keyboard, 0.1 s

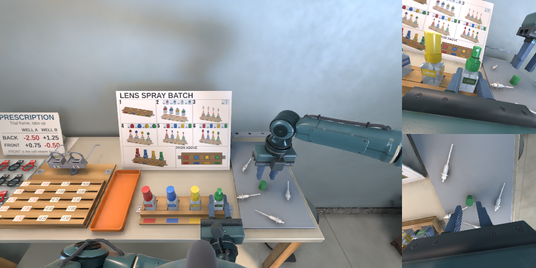R 214 485 363, -1 100 -1, 100 1 1, 33. L 53 512 291, -2 7 100, 100 0 2, 31. Base. Head 0 40. Camera 1361, 0 64 76, 100 0 0

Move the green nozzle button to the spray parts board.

R> a8 r23 s3 L> x9
